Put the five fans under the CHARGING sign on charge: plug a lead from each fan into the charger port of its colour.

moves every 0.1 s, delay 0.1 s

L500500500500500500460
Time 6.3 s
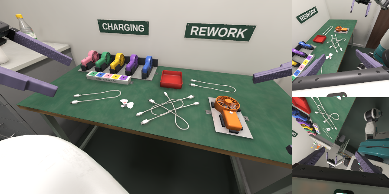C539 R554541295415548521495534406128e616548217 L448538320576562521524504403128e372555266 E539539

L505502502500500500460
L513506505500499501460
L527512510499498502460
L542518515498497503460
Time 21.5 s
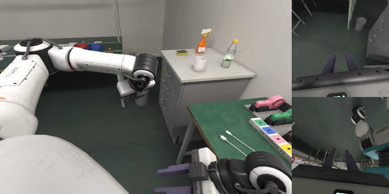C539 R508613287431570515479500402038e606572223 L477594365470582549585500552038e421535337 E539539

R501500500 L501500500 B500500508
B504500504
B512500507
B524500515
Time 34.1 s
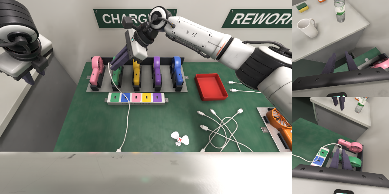C558 R461602353429571497488492599011e564556306 L398589326445582519533500594038e373529270 E500558

R500519505494508500500
R500511502498503500500
hold
hold
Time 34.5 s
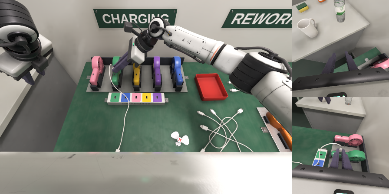C558 R460608355429570499499501600011e563558305 L398589326445582519533500594038e373529270 E500558

hold
hold
hold
hold
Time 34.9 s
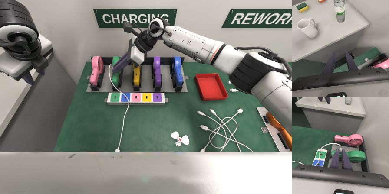C558 R460608355429570499499500600011e563558305 L398589326445582519533500594038e373529270 E500558

R501504500
R501507500
R501507500
R500505500
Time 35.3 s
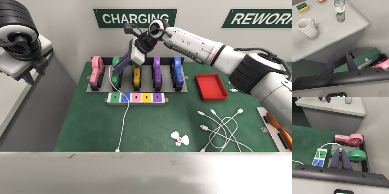C558 R461610355429570499499500600011e563559305 L398589326445582519533500594038e373529270 E500558

R500506500
R500507500
R500507500
R500509500
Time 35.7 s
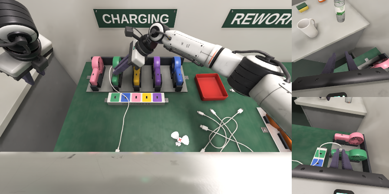C558 R461612356429570499499500600011e563560304 L398589326445582519533500594038e373529271 E500558

R500512499
R500514500
R500516500500500498500
R501517500
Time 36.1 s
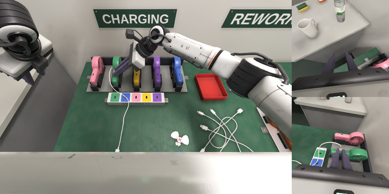C558 R460613356428569499499500600011e563562304 L398589326445582519533500594038e373529271 E500558

hold
hold
R501513499
R501508499
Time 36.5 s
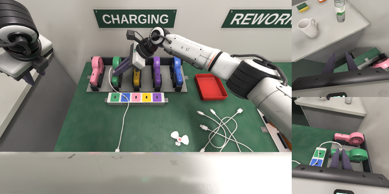C558 R460613356427568500499499600011e563562304 L398589326445582519533500594038e372529271 E500558

R501503500
R501500500
R501499500
hold
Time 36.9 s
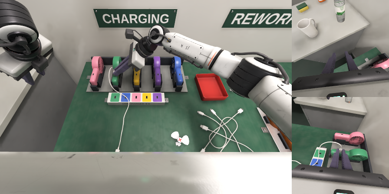C558 R461613355429570499499500600011e563561304 L398589326445582519533500594038e373529270 E500558

hold
R501499499500500500527
hold
hold
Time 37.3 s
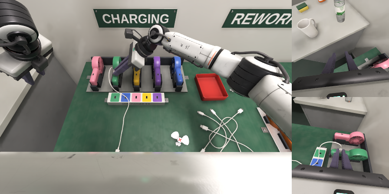C558 R461613355429570500499500600011e563561304 L398589326445582519533500594038e373529270 E500558

hold
hold
hold
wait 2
R505493500
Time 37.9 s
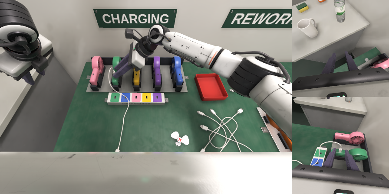C558 R461613355429570499499500600038e563561304 L398589326445582519533500594038e373529270 E500558

R513484500500499500500
R524472500503496499500
R529464499506491499500
R526465498511483499500
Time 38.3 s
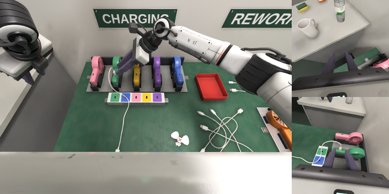C558 R468604355430571499495496600038e572555305 L398589326445582519533500594038e373529270 E500558

R519473495515475498500
R511477489517471498500
R504479483518471499500
R500485476517471500500
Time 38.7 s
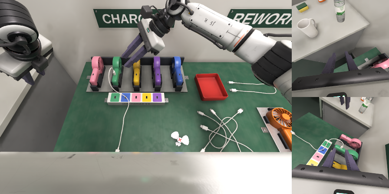C558 R476592352433574490459475588038e574550306 L398589326445582519533500594038e373529270 E500558

R498492472517471501500
R497496470516470502500
R497498470516470502500
R497498470516470503500
